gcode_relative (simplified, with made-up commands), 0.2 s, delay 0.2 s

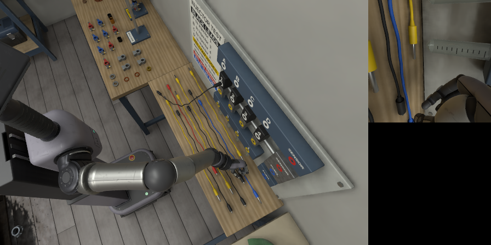R 591 -376 852, -1 -67 -74, 100 -1 0, 3, tips 13 29 104, 13 51 105, 6 37 62, -8 33 55. Base. Camera 375 -426 1819, 10 38 -92, 89 -45 -8

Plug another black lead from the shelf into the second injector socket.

G91 G1 X-0.3 Y-3.0 Z-8.7 A0.2 B-0.3 C-0.1 S5.6
